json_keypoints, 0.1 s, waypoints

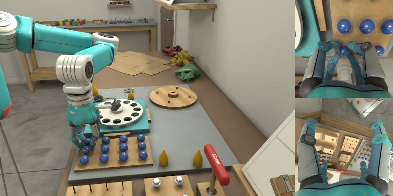R 405 -111 321, 0 0 -100, 0 100 0, 126, tips 0 -73 123, 72 0 123, 0 72 123, -72 0 123. L 364 216 35, 0 0 -100, 97 -26 0, 23, tips 0 18 123, 18 0 123, 0 -18 123, -18 0 123. Base. Camera 732 -187 425, -37 82 -45, 92 40 -2
{"right": {"points": [404.8, -110.5, 440.9, 404.6, -183.6, 320.8, 404.6, -37.5, 320.9], "thumb": [0.0, -72.6, 123.2], "index": [72.4, 0.0, 123.3], "middle": [0.0, 72.4, 123.3], "ring": [-72.4, 0.0, 123.3]}, "left": {"points": [364.1, 215.7, 154.7, 385.0, 210.2, 34.7, 343.3, 221.5, 34.7], "thumb": [0.0, 18.3, 123.4], "index": [18.5, 0.0, 122.9], "middle": [0.0, -18.3, 122.9], "ring": [-18.3, 0.0, 123.4]}, "base": [0.0, 0.0, 0.000]}

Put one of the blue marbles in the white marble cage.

{"right": {"points": [405.5, -110.4, 440.9, 405.4, -183.4, 320.8, 405.4, -37.3, 320.9]}, "left": {"points": [363.9, 215.7, 154.1, 377.3, 212.2, 34.1, 350.4, 219.5, 34.1], "thumb": [0.0, 16.3, 121.3], "index": [15.6, 0.0, 120.8], "middle": [0.0, -15.5, 120.8], "ring": [-14.3, 0.0, 120.2]}, "base": [-0.7, -0.1, 0.001]}
